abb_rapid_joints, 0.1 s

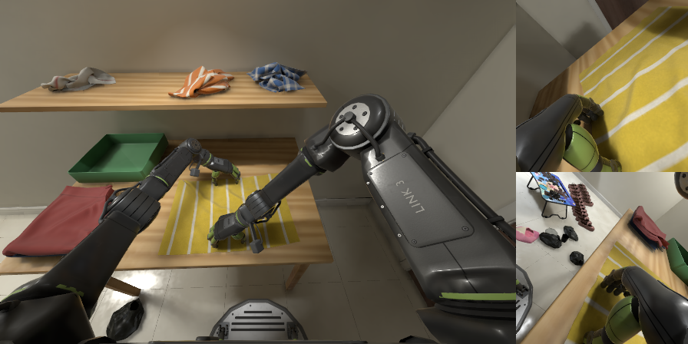R joints 103 -5 -143 99 -123 -2 -141, 338 98 14, 1 0 -100, -11 99 0, 74, tips 15 2 124, 21 92 125, 4 91 125, -13 93 122, -28 93 108. L joints 61 16 -47 36 84 -73 -78, 609 142 14, 1 -1 -100, -15 99 -2, 76, tips 15 -1 124, 21 -92 125, 4 -91 125, -12 -92 122, -28 -92 108. Torso joints 393. Base. Head 0 46. Camera 102 1 604, 70 0 -72, 0 -100 0
T_ROB_R: MoveAbsJ [103.0,-5.3,-143.1,99.1,-122.6,-2.5,-140.7], vmax, fine, tool0;
T_ROB_R: g_MoveTo 74.4;
T_ROB_R: Set_thumb [14.8,1.8,124.2];
T_ROB_R: Set_index [20.6,91.7,124.8];
T_ROB_R: Set_middle [3.9,90.6,124.6];
T_ROB_R: Set_ring [-12.6,92.7,121.6];
T_ROB_R: Set_little [-27.6,93.5,107.7];
T_ROB_L: MoveAbsJ [60.6,15.8,-47.5,35.7,84.2,-72.7,-77.8], vmax, fine, tool0;
T_ROB_L: g_MoveTo 75.8;
T_ROB_L: Set_thumb [15.4,-0.7,124.0];
T_ROB_L: Set_index [20.9,-91.9,125.4];
T_ROB_L: Set_middle [4.2,-91.2,125.1];
T_ROB_L: Set_ring [-12.2,-92.4,121.8];
T_ROB_L: Set_little [-27.6,-92.1,108.2];
Set_torso [393.4];
Set_base [0.0,0.0,0.0];
Set_head [-0.1,45.8];

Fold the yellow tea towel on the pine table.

T_ROB_R: MoveAbsJ [103.0,-6.0,-143.7,98.6,-122.4,-2.8,-140.4], vmax, fine, tool0;
T_ROB_R: g_MoveTo 76.8;
T_ROB_R: Set_thumb [14.8,1.1,124.3];
T_ROB_R: Set_index [20.4,91.9,124.7];
T_ROB_R: Set_middle [3.9,93.6,125.6];
T_ROB_R: Set_little [-27.5,93.7,107.6];
T_ROB_L: MoveAbsJ [60.6,15.4,-47.4,34.4,84.4,-72.8,-78.6], vmax, fine, tool0;
T_ROB_L: g_MoveTo 74.2;
T_ROB_L: Set_thumb [14.4,-2.8,125.0];
T_ROB_L: Set_index [20.9,-92.5,125.3];
T_ROB_L: Set_middle [4.7,-92.4,125.8];
T_ROB_L: Set_ring [-12.2,-92.2,121.8];
T_ROB_L: Set_little [-28.0,-94.1,108.1];
Set_base [0.0,0.2,0.0];
